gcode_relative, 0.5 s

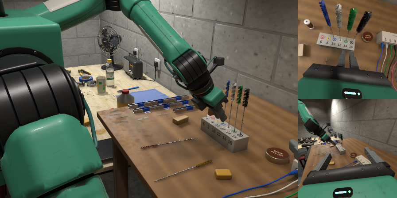R 554 -421 215, 56 83 -7, 83 -55 13, 110. L 622 -95 124, 59 -8 -80, -12 -99 1, 14. Camera 18 -623 488, 51 78 -38, 84 -54 1

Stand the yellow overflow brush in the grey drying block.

T2 G91 G1 X-71.7 Y-12.9 Z-11.8 A3.2 B31.2 C2.0 S13.9
